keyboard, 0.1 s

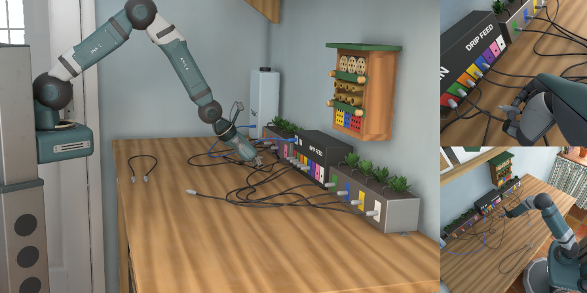R 125 424 1654, 41 60 68, 49 49 -72, 0, tips 18 36 107, 18 57 109, 6 45 63. Base. Camera 479, 0 22 97, 100 -2 0

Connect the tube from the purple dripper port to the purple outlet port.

> d19 f2 s13 i1 e4 j2 x1
